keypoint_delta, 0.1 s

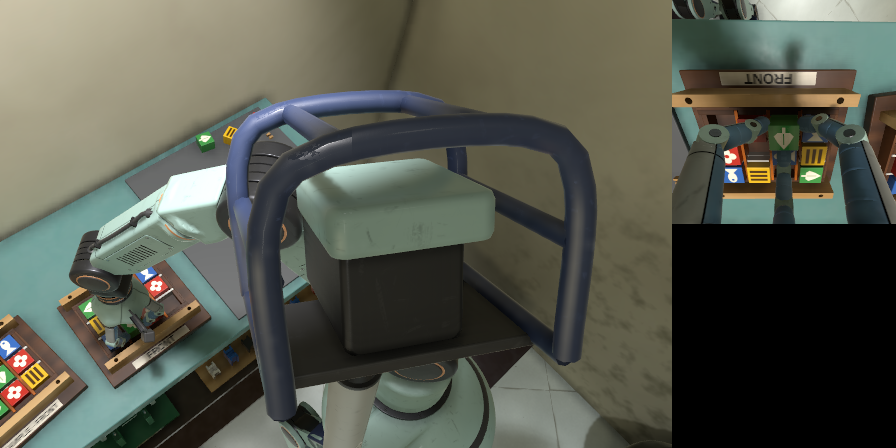R -256 1072 393, 1 100 -1, -98 1 -21, 35, tips 0 -27 146, 23 12 146, -21 12 146. Base. Camera 1132, 11 85 51, 99 -12 0

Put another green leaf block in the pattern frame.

R500501500485501497515500503t500507497i493494497m505497498 B500500500
